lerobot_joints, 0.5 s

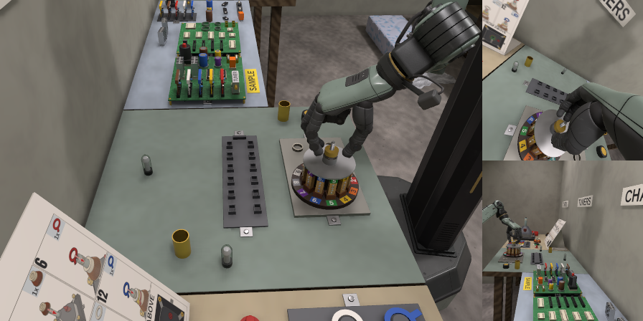R joints -70 9 111 -38 -107 63, 344 391 114, 0 0 -100, 99 -15 0, 34, tips 19 29 149, 31 82 150, 8 83 150, -13 48 79. Torso joints 670. Camera 454 967 572, 9 -74 -66, -99 -12 1
{"j1.pos": -70.4, "j2.pos": 8.9, "j3.pos": 110.7, "j4.pos": -38.3, "j5.pos": -107.4, "j6.pos": 63.3, "grip.pos": 30, "thumb_x.pos": 19.3, "thumb_y.pos": 29.5, "thumb_z.pos": 149.0, "index_x.pos": 31.1, "index_y.pos": 82.4, "index_z.pos": 149.7, "middle_x.pos": 8.4, "middle_y.pos": 83.1, "middle_z.pos": 149.8, "ring_x.pos": -13.4, "ring_y.pos": 48.2, "ring_z.pos": 79.4, "t1.pos": 669.9}

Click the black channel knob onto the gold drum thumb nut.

{"j1.pos": -69.5, "j2.pos": 6.8, "j3.pos": 113.7, "j4.pos": -36.0, "j5.pos": -103.6, "j6.pos": 57.1, "grip.pos": 30, "thumb_x.pos": 19.2, "thumb_y.pos": 29.1, "thumb_z.pos": 149.0, "index_x.pos": 31.1, "index_y.pos": 82.5, "index_z.pos": 149.6, "middle_x.pos": 8.6, "middle_y.pos": 83.2, "middle_z.pos": 149.9, "ring_x.pos": -13.4, "ring_y.pos": 48.4, "ring_z.pos": 79.1, "t1.pos": 670.0}
